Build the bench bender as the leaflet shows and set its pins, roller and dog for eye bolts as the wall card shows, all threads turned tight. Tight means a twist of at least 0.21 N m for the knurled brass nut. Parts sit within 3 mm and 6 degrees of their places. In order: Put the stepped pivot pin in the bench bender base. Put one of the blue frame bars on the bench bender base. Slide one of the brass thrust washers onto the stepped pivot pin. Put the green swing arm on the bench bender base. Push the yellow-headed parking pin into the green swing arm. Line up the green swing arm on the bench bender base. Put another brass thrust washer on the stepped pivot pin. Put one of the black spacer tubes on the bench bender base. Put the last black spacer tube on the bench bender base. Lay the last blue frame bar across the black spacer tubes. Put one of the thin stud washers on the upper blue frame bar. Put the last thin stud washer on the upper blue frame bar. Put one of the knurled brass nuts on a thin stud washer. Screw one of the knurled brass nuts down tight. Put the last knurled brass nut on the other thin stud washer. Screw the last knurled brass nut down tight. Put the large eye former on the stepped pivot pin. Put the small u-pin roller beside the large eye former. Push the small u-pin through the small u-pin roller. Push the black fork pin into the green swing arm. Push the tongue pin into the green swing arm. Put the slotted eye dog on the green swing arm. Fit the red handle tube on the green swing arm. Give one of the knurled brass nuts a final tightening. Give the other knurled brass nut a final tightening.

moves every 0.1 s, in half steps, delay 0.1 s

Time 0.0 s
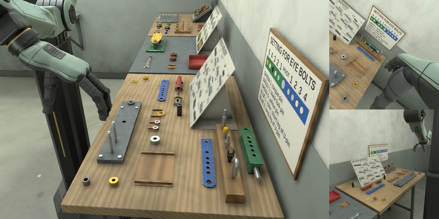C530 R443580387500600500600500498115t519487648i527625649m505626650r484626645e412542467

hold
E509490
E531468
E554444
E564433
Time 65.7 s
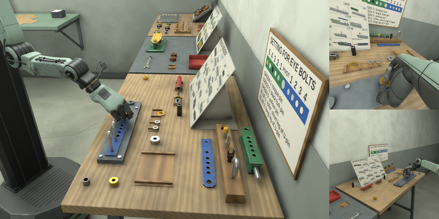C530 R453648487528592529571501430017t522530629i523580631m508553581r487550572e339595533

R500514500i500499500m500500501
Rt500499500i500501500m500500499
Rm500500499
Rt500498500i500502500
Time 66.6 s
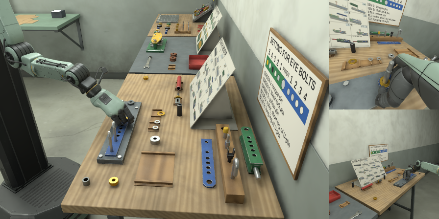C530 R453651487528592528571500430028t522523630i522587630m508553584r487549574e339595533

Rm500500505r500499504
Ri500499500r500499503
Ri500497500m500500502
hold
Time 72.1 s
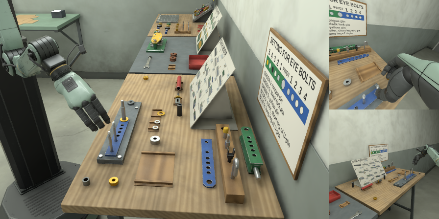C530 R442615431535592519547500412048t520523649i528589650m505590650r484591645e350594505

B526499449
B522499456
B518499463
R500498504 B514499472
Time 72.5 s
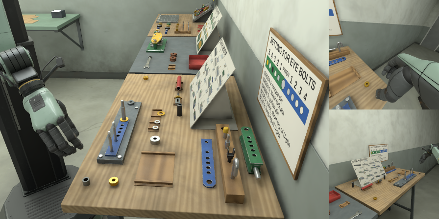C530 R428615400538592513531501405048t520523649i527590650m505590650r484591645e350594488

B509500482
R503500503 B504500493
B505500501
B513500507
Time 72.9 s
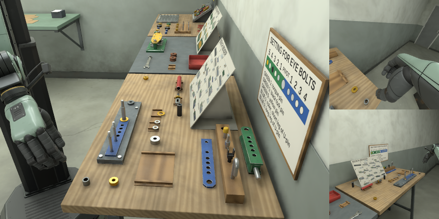C530 R424615393538592511527501404048t520523649i527590650m505590650r484591645e351594484

B524500513
R502504492500500500500 B533500518
B541501522
R503504497 B548501525
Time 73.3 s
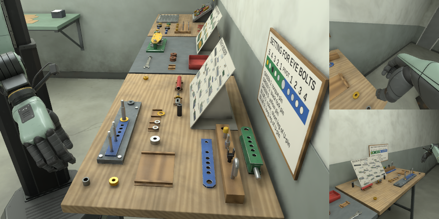C530 R433614388538592512530500405048t520523649i527590650m505590650r484591645e356594478

B553501526
R501500503 B556501528
B558501530
B558501529
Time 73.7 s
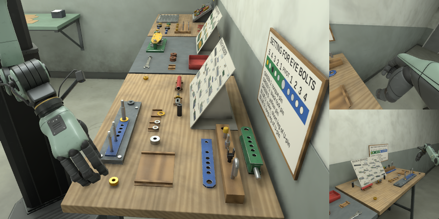C530 R459615376537592515539500408048t520523649i527590650m505590650r484591645e377594456

B556501529
B553501527
B548501524
B541501521
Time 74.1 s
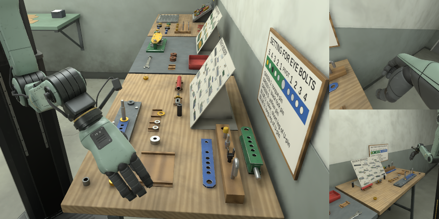C530 R485615367535592519546500411048t520523649i527590650m505590650r484591645e395594440

B533501517
R497496501 B524501512
B514501507
B505500502
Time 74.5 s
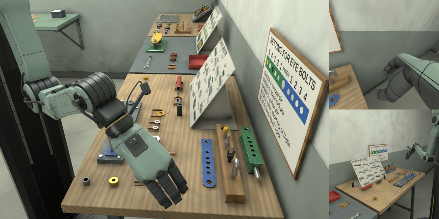C530 R500615363534592520551500414048t520523649i527590650m505590650r484591645e405594433

R495498504
hold
hold
hold
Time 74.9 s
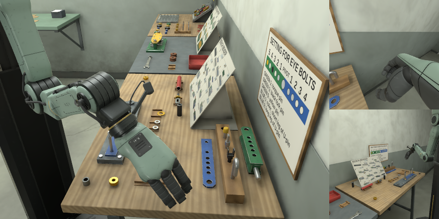C530 R500615364534592520551500414048t520523649i527590650m505590650r484591645e405594433

hold
hold
hold
R518500521496492502500
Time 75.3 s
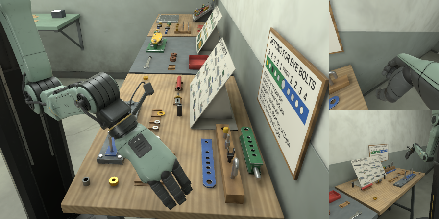C530 R500615363535592520551500414048t520523649i527590650m505590650r484591645e405594433

R541502540493482503500
R559504559490476505500
R571506574487470506500
R576506582485468505500
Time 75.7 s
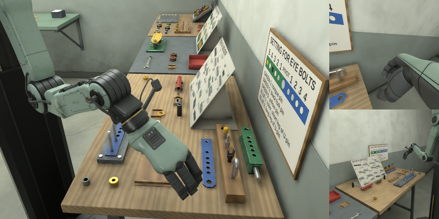C530 R510616373528594519563497422048t520523649i527590650m505590650r484591645e409593435

R575504579485468505500
R575502579487466506500
R577504580488466504500
R577504580486466503500
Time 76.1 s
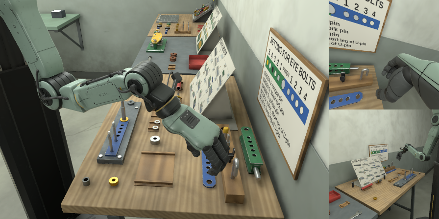C530 R526617391520597514581492442048t520523649i527590650m505590650r484591645e418591437

R574504581485468505500
R574504581487468506500
R577504580488466504500
R577504580488466504500
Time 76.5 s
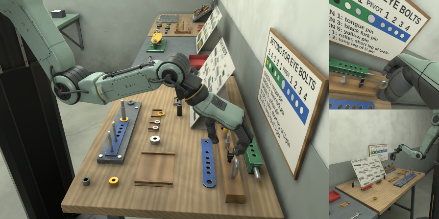C530 R541618407513599508592491462048t520523649i527590650m505590650r484591645e427587438

R574508578488468504500
R562530566488474504500
R548552552492480502500
R525562528496488500500
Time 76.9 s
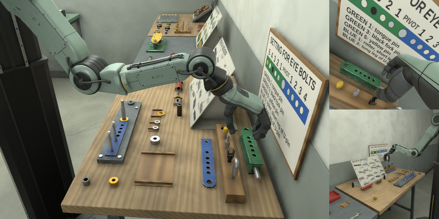C530 R557621423507600501599493486048t520523649i527590650m505590650r484591645e440581442

R507562507
R497550498
R497532498
R498516499
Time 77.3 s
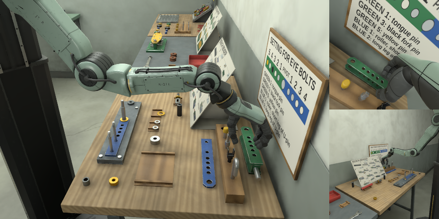C530 R560634427507600499599493491048t520523649i527590650m505590650r484591645e442579443

hold
hold
hold
hold
R506508502500500493500
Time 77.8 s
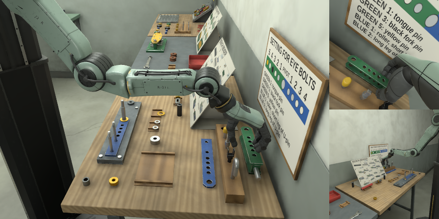C530 R560636427507600499599493491048t520523649i527590650m505590650r484591645e441580443

R511518505500500486500
R511522505499500483500
R511520505499500483500
R510520506499500487500
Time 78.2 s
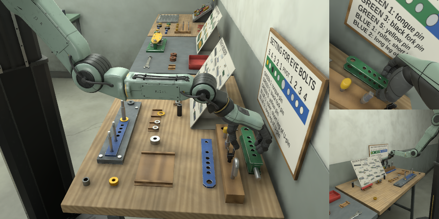C530 R563639427516599499598484491048t520523649i527590650m505590650r484591645e439581443

R512514508498500492500
R515510510
R515508510
R511510512
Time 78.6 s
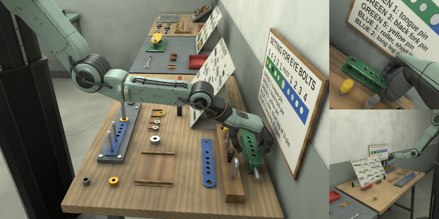C530 R566643429522597498597478491048t520523649i527590650m505590650r484591645e441580444

R508512514
R504512512
R504512509
R498508506501500506500
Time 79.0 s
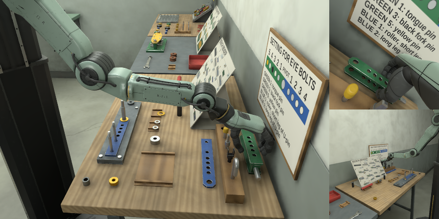C530 R568645432522597498597478491048t520523649i527590650m505590650r484591645e442579445

R496500502501500510500
R496494500502500515500
R496492500503500518500
R496494500500500514500i500499500
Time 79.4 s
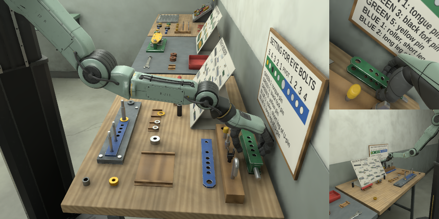C530 R567646433514599499599486491049t520523649i527591650m505591650r484591645e446576445

R496496500501500510500r500499500
Ri500498500m500498500
Ri500497500
R497500501m501497500
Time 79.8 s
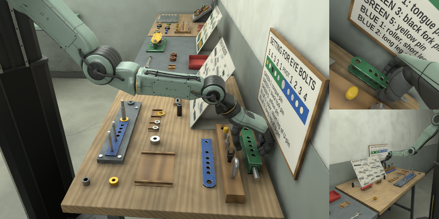C530 R566645433507600500599493491050t520523649i527591650m505591650r484591645e448575444

Rt500503500i500499500m500499500r500501500
Rt500505500
hold
Rt500504500
Rt500504500
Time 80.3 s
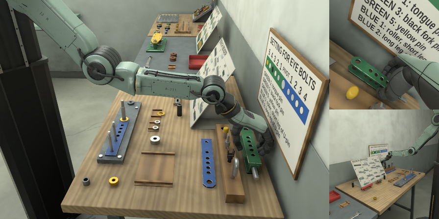C530 R566645433507600500599493491045t520527649i527591650m505591650r484592645e448575444

Rt500504500
Rt500504500
Rt500503500
Rt499503500
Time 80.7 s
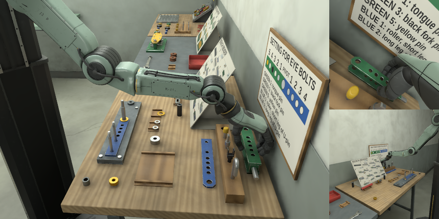C530 R566645433507600500599493491039t520533649i527591650m505591650r484592645e448575444

Rt499503500
Rt500503500
Rt500499500i500498500
Rt501512496i500490498m500495498r500498500
Rt503527490i500482496m501490497r500496500
Rt504536485i499476494m501487496r500495499
R500498500r500495499
Rr500495499
hold
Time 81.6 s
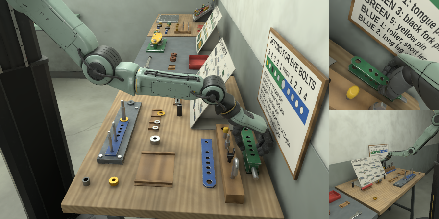C530 R566645433507600500599493491034t520537648i527589650m505589649r484589645e448575444

hold
hold
hold
R500496500
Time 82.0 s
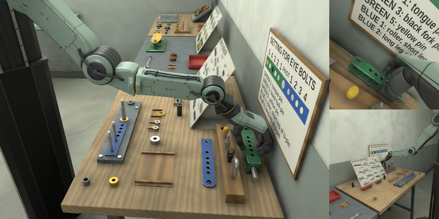C530 R566645433507600500599493491034t520537648i527589650m505589649r484589645e448575444

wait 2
R496490495
R493484488
R492478483
R490472482
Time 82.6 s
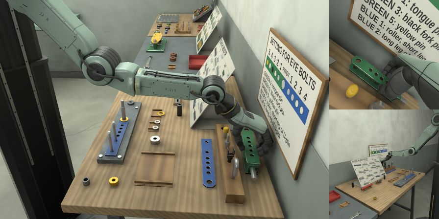C530 R565645431507600500599493491034t521536648i526589650m505589649r484588645e446576444

R486470484t502534486i500477494m500489497r500496500
R484464485500500500500
R484462488
R488462490
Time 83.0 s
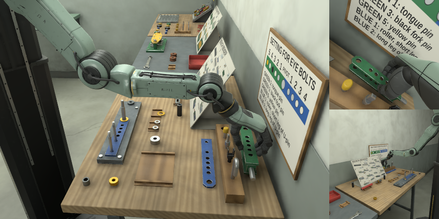C530 R563641428507600500599493491034t521536648i527589650m505589650r484587645e444578443

R490468494t501534486r501495499
R492472497
R494480498
hold
